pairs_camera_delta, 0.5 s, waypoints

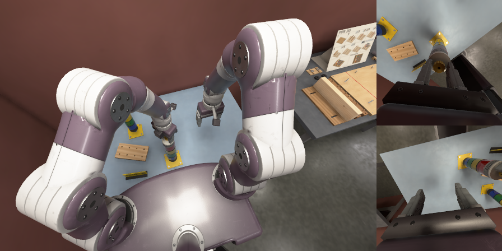R 87 -21 706, 0 49 87, -95 26 -15, 76. L -97 55 727, 0 50 87, 82 49 -28, 37. Base. Camera 995, 0 -49 -87

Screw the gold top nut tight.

R: rotation rx=+0.0 ry=+0.1 rz=+0.0 | L: position x=+0 y=-1 z=+0 rotation rx=+0.0 ry=+0.4 rz=+0.9 grip=-37 | base forward=+0 left=+0 turn_left=+0.0
